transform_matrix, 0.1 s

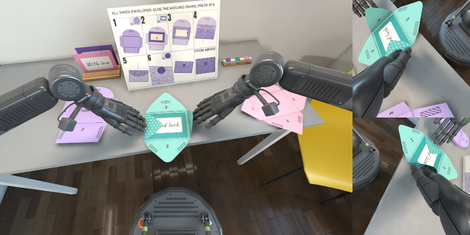R 421 -169 39, 0 -23 -97, -3 97 -23, 30, tips 56 103 75, 27 144 97, 4 153 102, -18 145 97, -40 123 85. L 396 222 25, -2 31 -95, -9 95 31, 29, tips 55 -104 74, 27 -143 97, 4 -152 104, -18 -145 98, -40 -123 86. Base. Head 0 49. Camera 147 -1 493, 53 0 -85, 0 -100 0
right matrix: -1.000 -0.030 0.003 0.421 -0.030 0.972 -0.232 -0.169 0.004 -0.232 -0.973 0.039; gripper: 0.030; thumb: 0.056 0.103 0.075; index: 0.027 0.144 0.097; middle: 0.004 0.153 0.102; ring: -0.018 0.145 0.097; little: -0.040 0.123 0.085
left matrix: -0.996 -0.092 -0.017 0.396 -0.093 0.945 0.313 0.222 -0.013 0.313 -0.950 0.025; gripper: 0.029; thumb: 0.055 -0.104 0.074; index: 0.027 -0.143 0.097; middle: 0.004 -0.152 0.104; ring: -0.018 -0.145 0.098; little: -0.040 -0.123 0.086
base: 0.000 0.000 0.000
head: -0.001 0.851

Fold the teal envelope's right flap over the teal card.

right matrix: -1.000 -0.028 0.010 0.420 -0.030 0.954 -0.300 -0.147 -0.001 -0.300 -0.954 0.038; thumb: 0.056 0.104 0.075; middle: 0.004 0.153 0.103
left matrix: -0.996 -0.091 -0.025 0.395 -0.094 0.936 0.339 0.225 -0.008 0.340 -0.940 0.022; gripper: 0.026; index: 0.027 -0.143 0.098; middle: 0.004 -0.149 0.106; little: -0.040 -0.124 0.084
